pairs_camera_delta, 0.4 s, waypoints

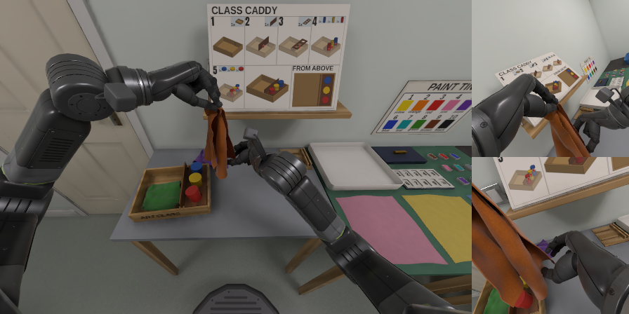R -11 -1 530, -73 23 65, 39 -64 66, 32, tips 15 24 125, 24 70 126, 6 70 126, -10 41 66, -21 39 60. L -47 -123 372, 59 32 74, -49 87 2, 0, tips 13 -39 125, 24 -48 125, 6 -53 125, -10 -43 56, -22 -41 51. Base. Head 0 42. Camera 612, 0 -72 -70

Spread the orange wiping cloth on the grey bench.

R: position x=+0 y=+0 z=+0 rotation rx=+0.1 ry=-0.1 rz=+0.0 grip=-13 thumb thumb_x=+0 thumb_y=+6 thumb_z=+0 index index_x=+0 index_y=-7 index_z=+0 middle middle_x=+0 middle_y=-6 middle_z=+0 ring ring_x=+0 ring_y=+0 ring_z=+0 little little_x=+0 little_y=+0 little_z=+0 | L: position x=+0 y=+0 z=+0 rotation rx=+0.1 ry=-0.1 rz=+0.1 thumb thumb_x=+2 thumb_y=-15 thumb_z=-5 index index_x=-2 index_y=+5 index_z=-1 middle middle_x=+0 middle_y=+5 middle_z=-2 ring ring_x=+0 ring_y=+0 ring_z=+0 little little_x=+0 little_y=+0 little_z=+0
